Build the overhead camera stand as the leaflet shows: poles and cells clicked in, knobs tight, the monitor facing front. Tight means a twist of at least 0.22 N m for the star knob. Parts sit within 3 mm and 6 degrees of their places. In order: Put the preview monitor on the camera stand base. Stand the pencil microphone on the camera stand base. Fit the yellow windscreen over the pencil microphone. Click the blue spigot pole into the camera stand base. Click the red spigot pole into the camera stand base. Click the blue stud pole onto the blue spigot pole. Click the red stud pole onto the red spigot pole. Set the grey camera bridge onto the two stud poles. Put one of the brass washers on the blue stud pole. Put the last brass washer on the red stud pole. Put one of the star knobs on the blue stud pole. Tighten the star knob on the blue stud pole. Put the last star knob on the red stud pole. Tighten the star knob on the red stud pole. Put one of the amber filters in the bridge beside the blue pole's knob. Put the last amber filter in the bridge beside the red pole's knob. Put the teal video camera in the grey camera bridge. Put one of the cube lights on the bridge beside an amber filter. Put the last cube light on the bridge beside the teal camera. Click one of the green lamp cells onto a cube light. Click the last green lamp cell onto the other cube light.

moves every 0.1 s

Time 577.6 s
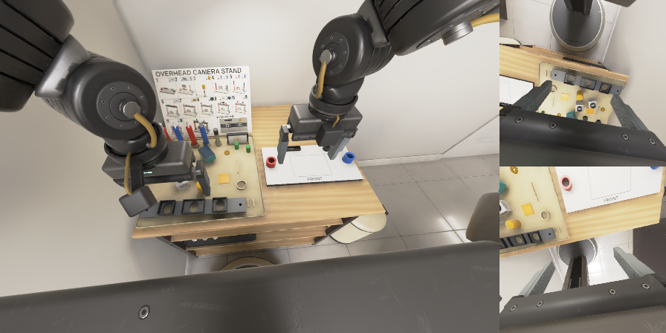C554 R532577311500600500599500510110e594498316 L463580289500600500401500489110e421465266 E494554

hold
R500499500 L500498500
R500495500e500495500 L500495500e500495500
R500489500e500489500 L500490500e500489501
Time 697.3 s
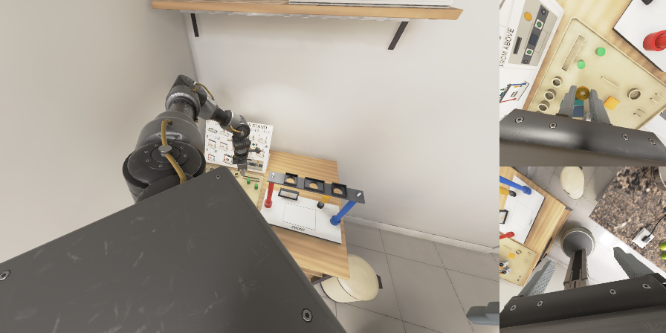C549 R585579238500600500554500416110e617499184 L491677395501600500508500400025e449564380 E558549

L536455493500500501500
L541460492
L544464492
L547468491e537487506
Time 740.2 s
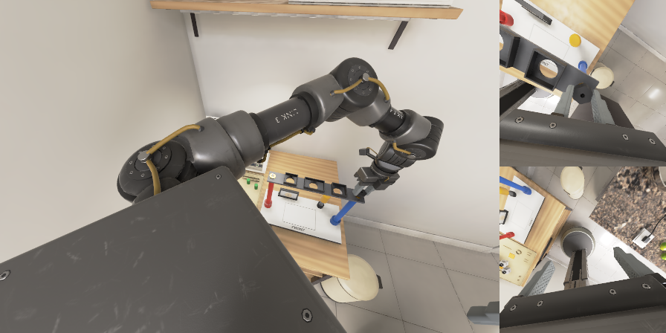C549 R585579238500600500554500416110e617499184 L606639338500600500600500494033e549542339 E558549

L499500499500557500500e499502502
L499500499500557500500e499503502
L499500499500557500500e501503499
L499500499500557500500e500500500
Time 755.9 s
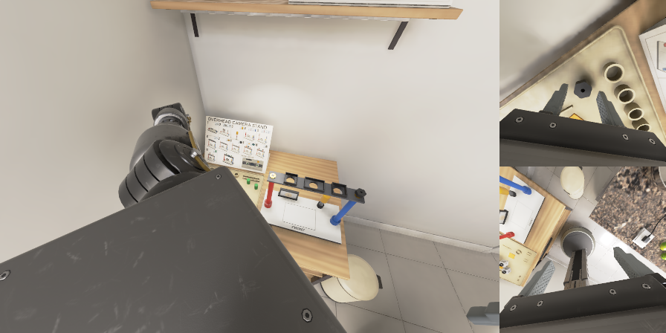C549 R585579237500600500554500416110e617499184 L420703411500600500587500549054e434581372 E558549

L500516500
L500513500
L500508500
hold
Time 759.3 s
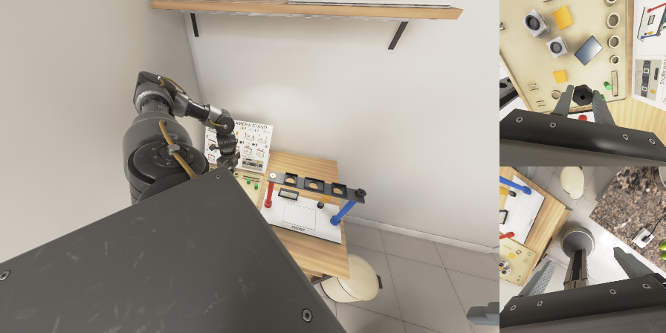C549 R585579237500600500554500416110e617499184 L477665383500600500561500579034e428560373 E558549

L542470479500491500500
L541468480500491500500
L541466480499491500500
L540466481499490500500
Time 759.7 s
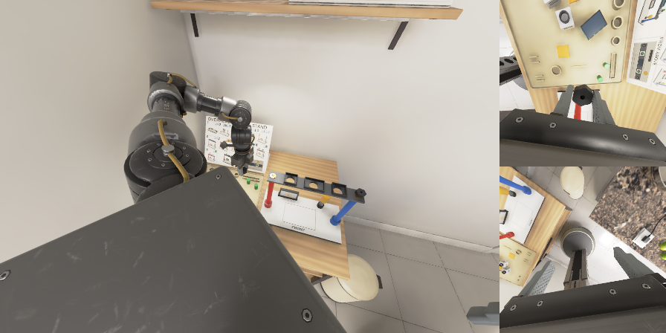C549 R585579237500600500554500416110e617499185 L494652375500600500551500586034e437560377 E558549

L539466481500490500500e534494511
L539465480500491500500e539485512
L539465480500491500500e542478511
L538465481499491501500e543472508
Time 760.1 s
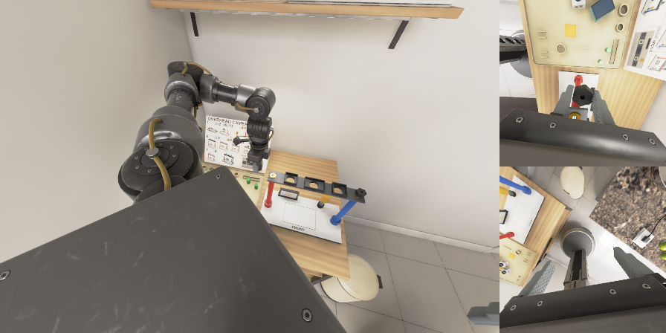C549 R585578237500600500554500416110e617500184 L510638367500600500539499592034e452555381 E558549

L537466482499491501500e543467505
L532472484500492500500e538466501
L526479487500494500500e530470499
L516491491499496500500e521482498
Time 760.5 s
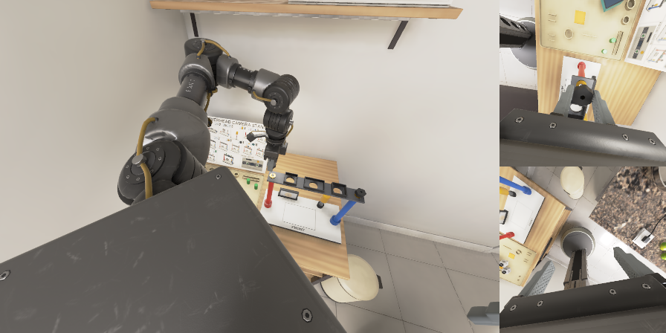C549 R585578237500600500554500416110e617499185 L522627362500600500529500596034e467542383 E558549

L510503495e514493499
L505506498500499500500
hold
hold
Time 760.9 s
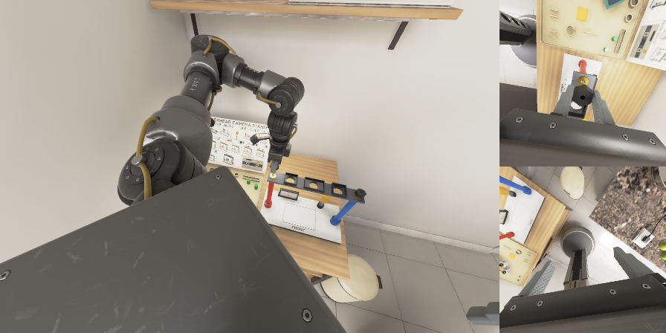C549 R585579237500600500554500416110e617499184 L524629361500600500528500596034e472540382 E558549

hold
hold
L499506500
L499513500
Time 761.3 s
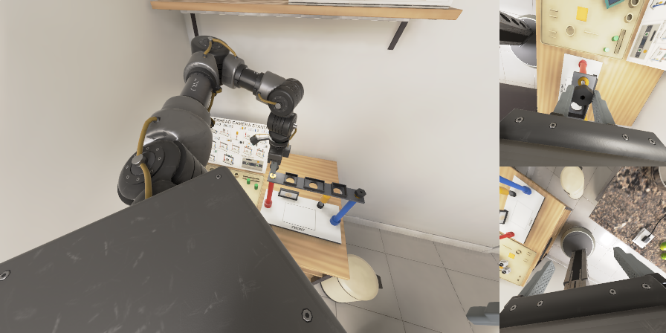C549 R585579237500600500554500416110e617499185 L524630361500600500528500596034e472541382 E558549

L499517500
L500517500
L500514500
L500512499
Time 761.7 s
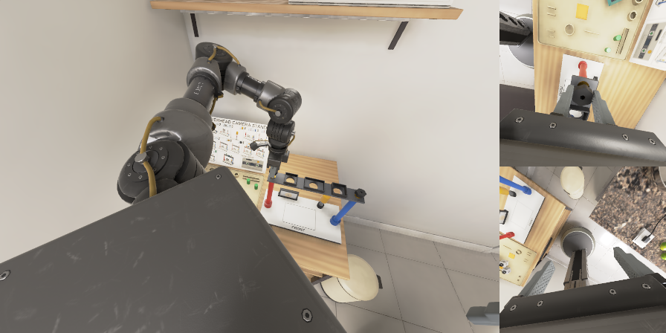C549 R585579237500600500554500416110e617499184 L524637361500600500528500596034e473544382 E558549

L500511499
L499510500
hold
L500502500
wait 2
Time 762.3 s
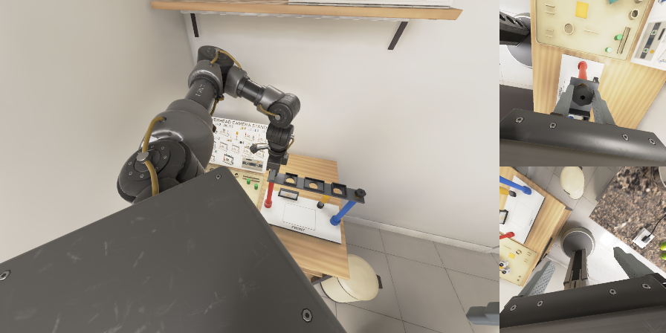C549 R585579237500600500554500416110e617499185 L524640361500600500528500596034e474546383 E558549

hold
L499501500500521500500
L499501500500542500500e502497499
L500501500500552501500
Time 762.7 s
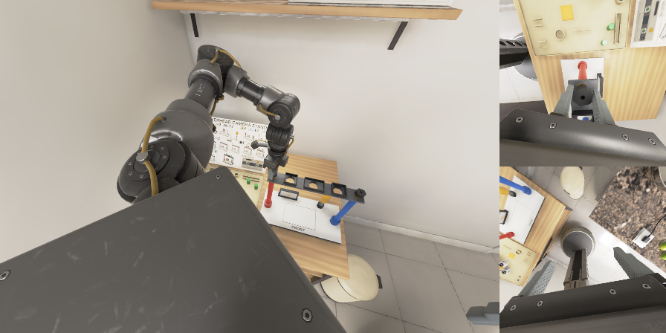C549 R585579237500600500554500416110e617500185 L524640361500600500560500580034e474546383 E558549

L500501500500553500500
L499501500500554500500
L499501499500554500500
L499501499500554500500e502497499
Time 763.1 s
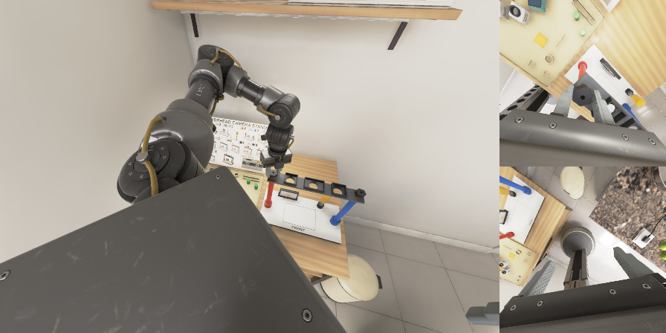C549 R585579237500600500554500416110e617500184 L524640361500600501599500517034e474546383 E558549

L499501499500554500500
L499501499500554500500
L499501499500554500500
L499501499500554500500e499499500
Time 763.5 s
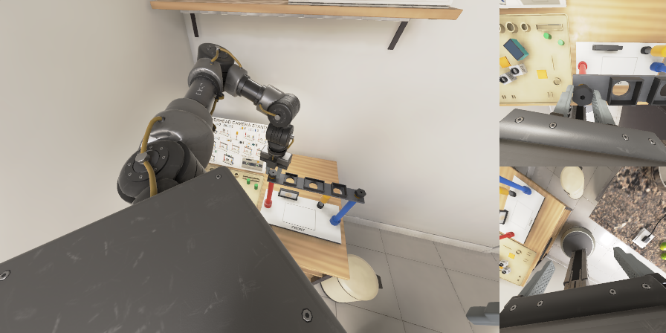C549 R585579237500600500554500416110e617499184 L524640361500600500583500445034e474545383 E558549

L499501499500554500500
L499501499500554500500
L498501500500554500500e499497500
L498501500500554500500
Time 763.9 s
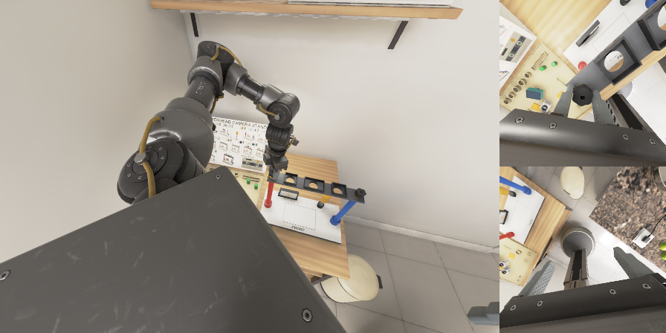C549 R585579237500600500554500416110e617499184 L524640361501600500522500403034e474544383 E558549

L498501500500554500500
R499500501 L498501500500554500500
L498501500500554500500e499497500
L498501500500553500500
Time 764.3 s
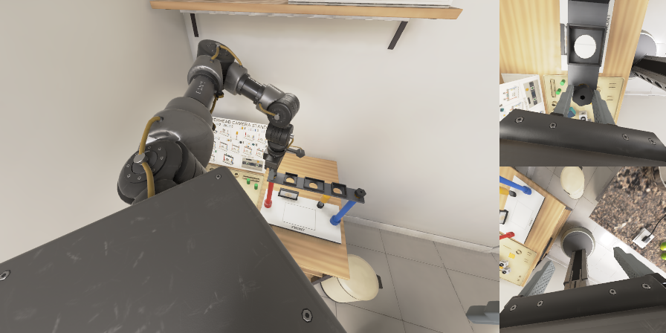C549 R585579238500600500554500416110e617499185 L524640361501600500449500414034e474543383 E558549

L498501500500554500500
L498501500500553500500
L498501500500553500500e500497500
L498501500500554500500
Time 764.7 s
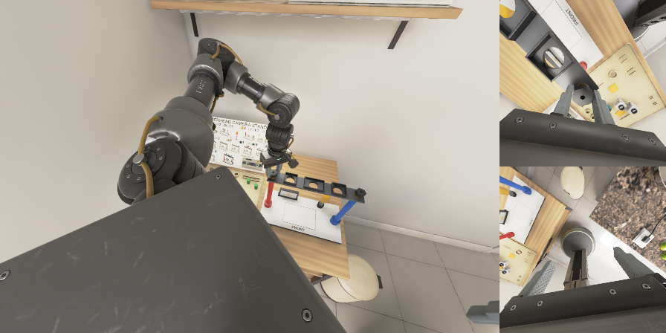C549 R585578238500600500554500416110e617499185 L524640361500600500404500472034e474543383 E558549

L498501500500551500500
L498501500500533500500
L499501500
hold
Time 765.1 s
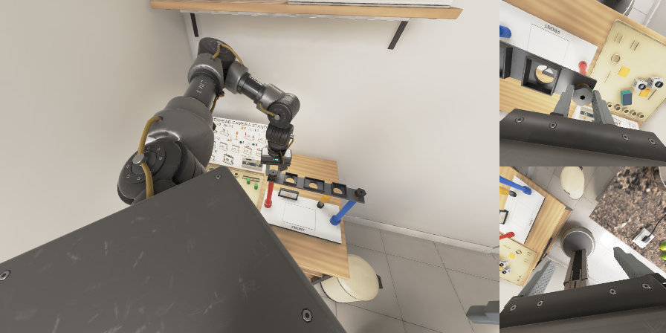C549 R585579238500600500554500416110e617499185 L524640361500600500401500510034e475542382 E558549

R500500499
hold
L499501500500500500510
hold
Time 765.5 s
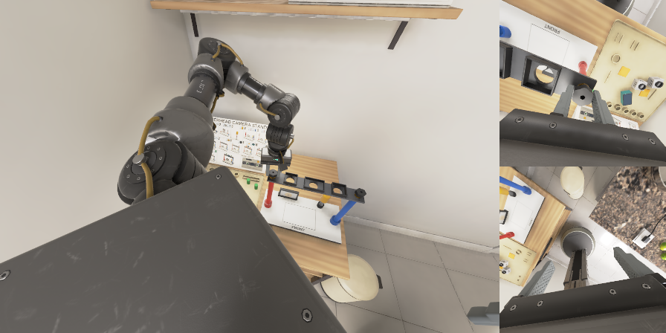C549 R585579237500600500554500416110e617499184 L524640361500600500401500510041e475542382 E558549

hold
hold
L500499500500489500500
L500499500500469500500e499498500
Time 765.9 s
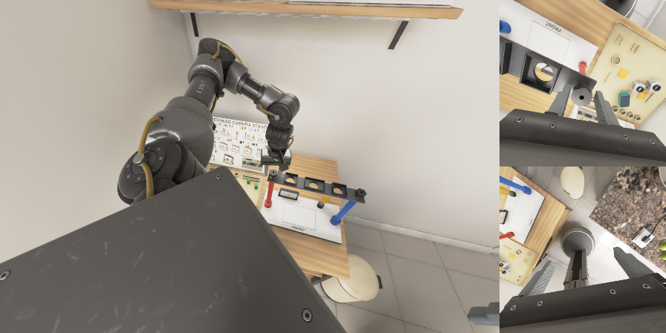C549 R585579237500600500554500416110e617499184 L524640361500600500400500499044e475542382 E558549

L500499500500453500500
L501500499500447500500
L500500499500446500500
L500500500500447500500e498501501
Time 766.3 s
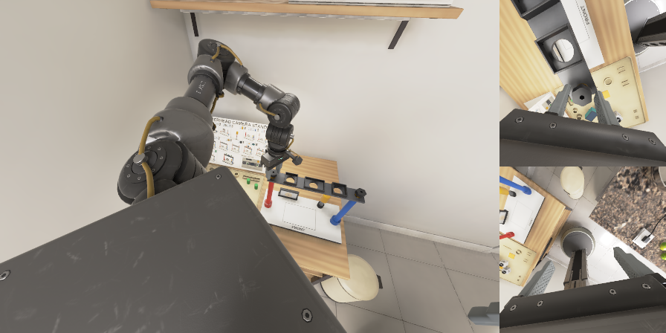C549 R585578237500600500554500416110e617499184 L524640361500600500427500432044e474543382 E558549

L500500501500447500500
L500500500500446500500
R500500500 L500500500500446500500e500501500
L500500500500446500500
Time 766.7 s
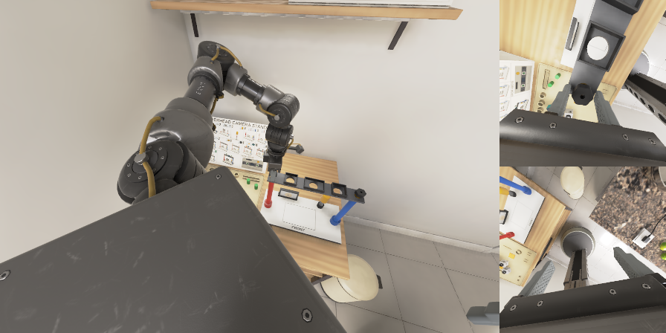C549 R585579238500600500554500416110e617500184 L524640361500600500494500400044e474544383 E558549

L500500500500447500500
L500500500500447500500e500500500
L500500500500446500500
L500500500500446500500
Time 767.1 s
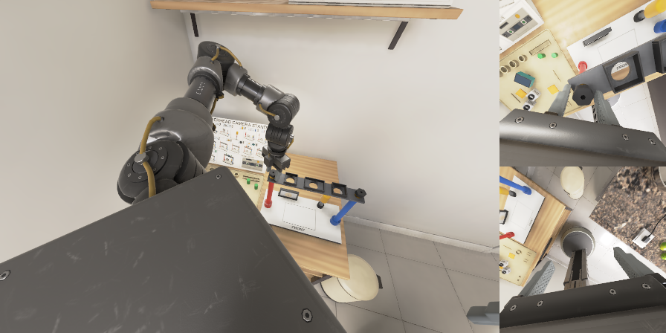C549 R585579238500600500554500416110e617499184 L524640361500600500565500424044e474544383 E558549

L500500499500447500500
L500500500501447500500e502500500
L499500500500446500500
L500499500500446500500
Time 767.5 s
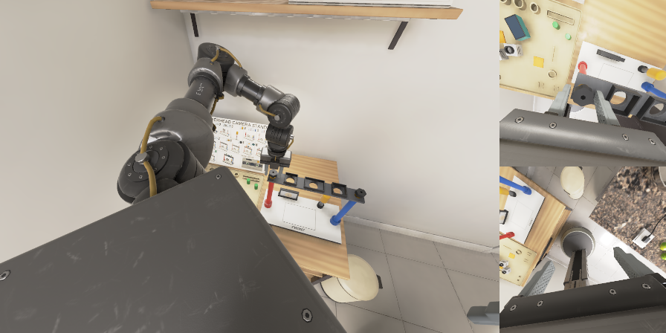C549 R585579238500600500554500416110e617499184 L524640361500600501599500490044e474545383 E558549

L499500499500447500500
L500500499500447500500e501501500
L500500500500447500500
L500499500500447500500
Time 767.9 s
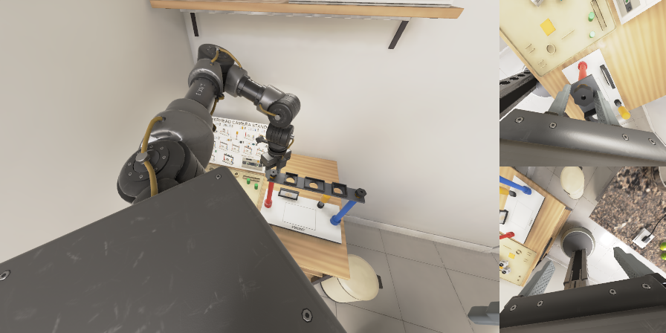C549 R585578238500600500554500416110e617499184 L524640361500600501580500561044e474545383 E558549

L500500500500458500500e501499500
L500500500500478500500
L500500500
hold
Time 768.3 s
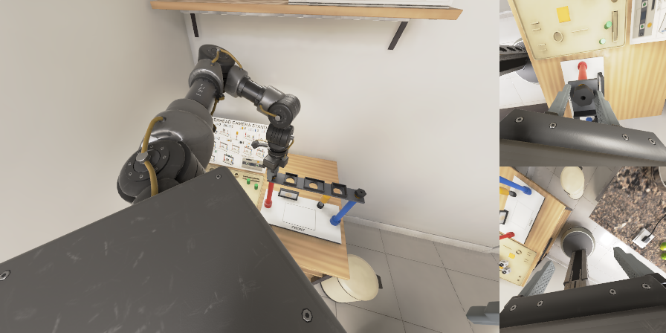C549 R585579238500600500554500416110e617499185 L524640361500600501559500581044e474546383 E558549

L500500500499500500460
L500500500500500500460
L500500500500500500461
hold
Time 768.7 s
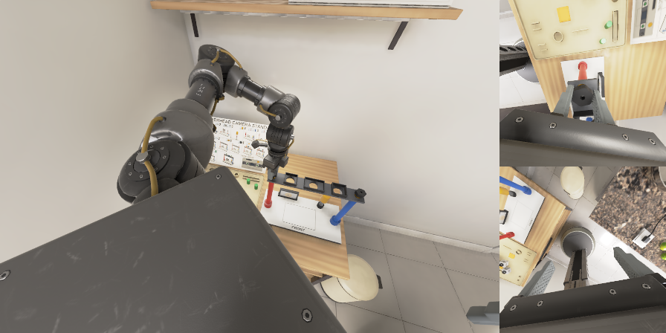C549 R585579238500600500554500416110e617499184 L524640361500600500559500581034e474546383 E558549

L499500500500512500500
L499500499500532500500
L500500499500547500500
L500500500500552500500e500498500
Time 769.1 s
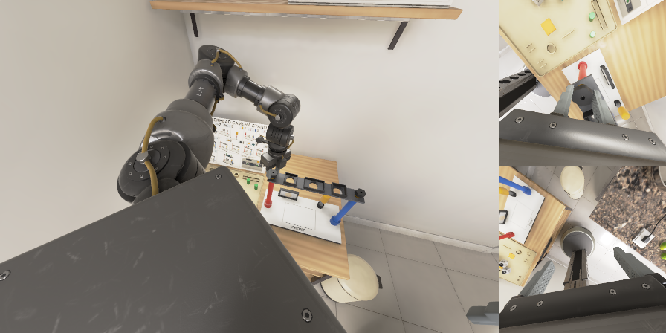C549 R585579238500600500554500416110e617499184 L524640361500600500589500545034e474546383 E558549

L499500500500553500500
L499500499500554500500
L499500499500554500500e500498500
L499500500500553500500
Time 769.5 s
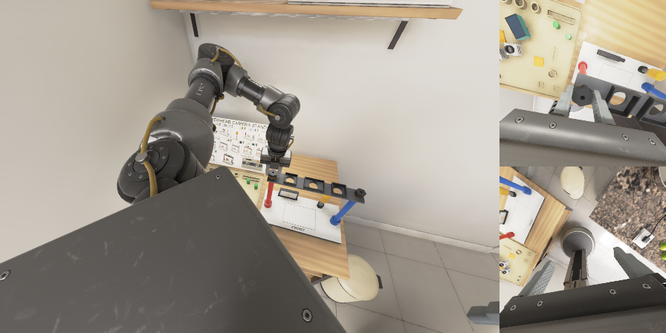C549 R585579238500600500554500416110e617499184 L524640361500600501596500472034e474545383 E558549

R499500500 L499500500500554500500
L498500499500554500500e499496500
L498500499500554500500
L498500499500554500500
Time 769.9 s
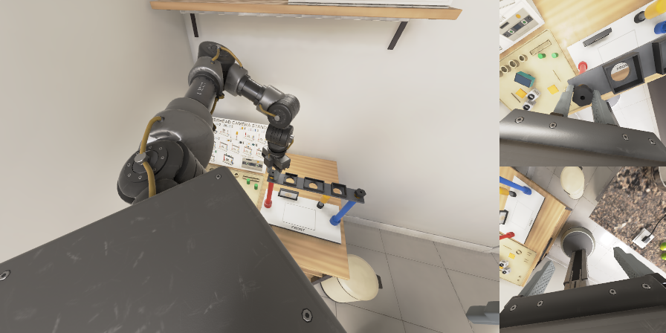C549 R585579238500600500554500416110e617500185 L524640361500600501550500413034e474544383 E558549

L498500500500554500500
L498500500500554500500
L498500500500554500500e499496500
L498500500500553500500
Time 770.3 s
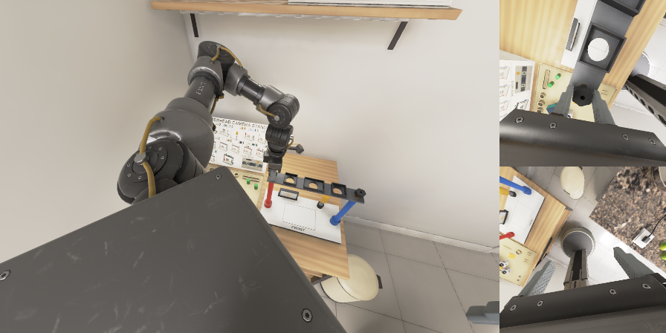C549 R585579238500600500554500416110e617500185 L524641361501600500476500403034e474544383 E558549

L498500500500554500500
L498500500500554500500
L498500500500554500500e501497499
L498500500500554500500
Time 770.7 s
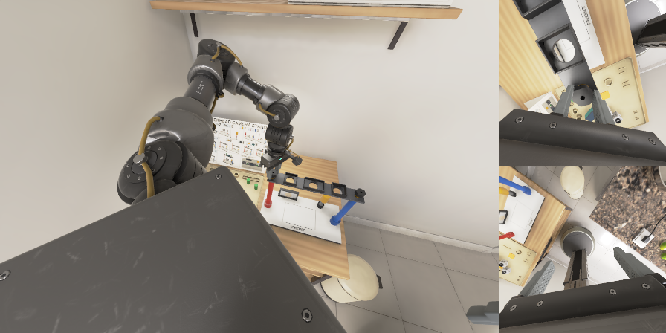C549 R585579238500600500554500416110e617499185 L524640361501600500416500446034e474543382 E558549

L498500500500554501500
L499500500500553501500
L499500500500542500500
L499500500500522500500
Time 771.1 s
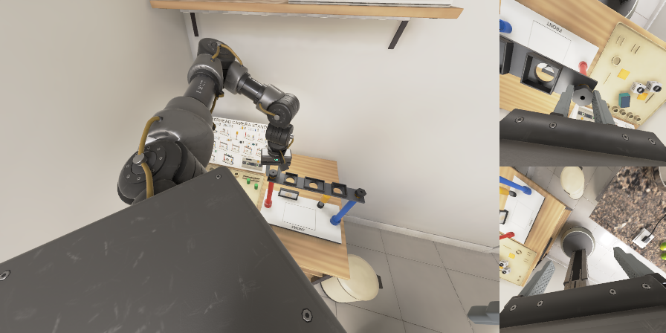C549 R585578238500600500554500416110e617499184 L524640361501600499400501508034e474542382 E558549

hold
hold
hold
L499500500500500501510
hold
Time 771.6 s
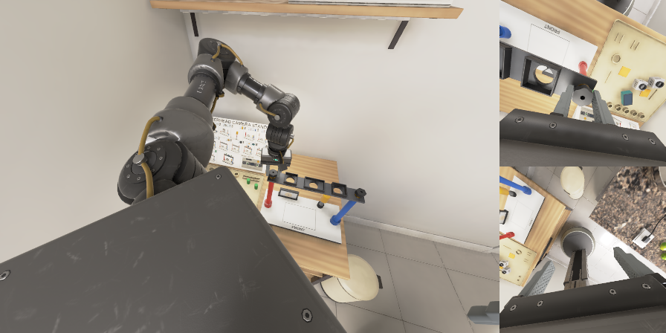C549 R585578238500600500554500416110e617499184 L524640361500600499401500511034e475542382 E558549

hold
L499500500500500500500
L500500500500489500500e501497500
L501500500500468500500
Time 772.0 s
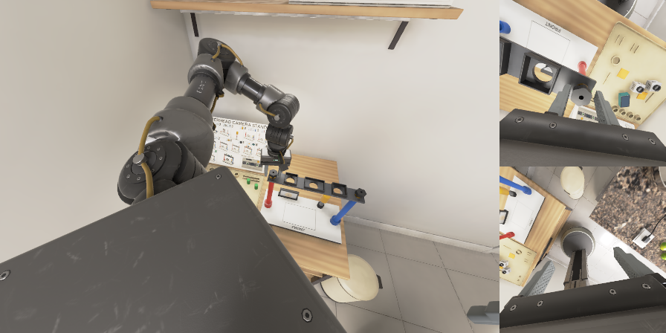C549 R585579238500600500554500416110e617500184 L524641361500600499400500499044e475543382 E558549

R500500499 L501499500500453500500
L500500500500447500500
L500500500500446500500e499500500
L499500500500447500500
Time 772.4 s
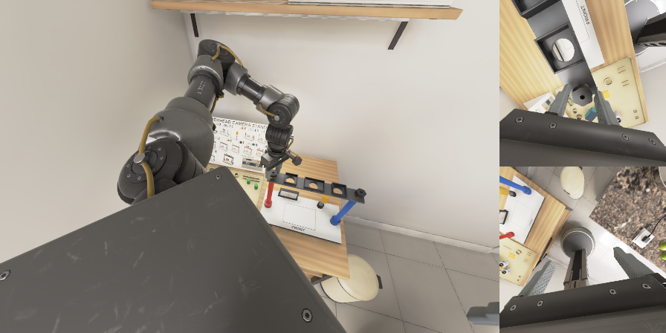C549 R585579237500600500554500416110e617499184 L524640361500600499427500432044e474543382 E558549

L500499499500447500500
L500499499500446500500
L500500500500446500500e500501500
L500500500500446500500
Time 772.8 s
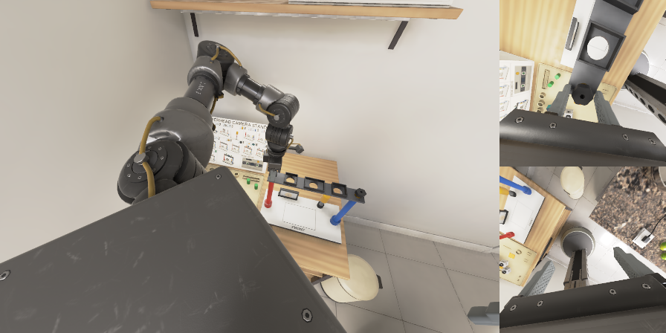C549 R585578237500600500554500416110e617499184 L524640361501600500494500400044e474544383 E558549

L500500500500447500500
L500500500500447500500
L500500500500446500500e501500500
L500500500500446500500
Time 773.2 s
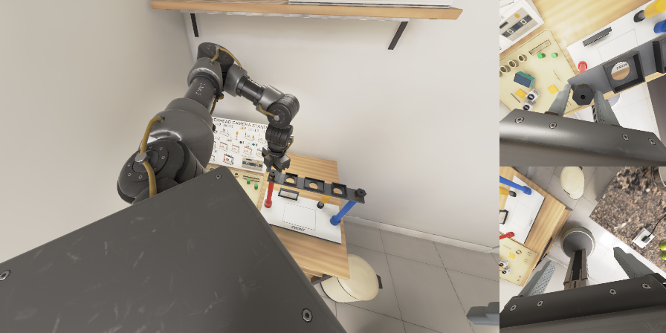C549 R585579237500600500554500416110e617500184 L524641361501600500565500424044e474545383 E558549

L500500500500447500500
L500500500500447500500
L499500500500447500500e502501499
L500500500500446500500
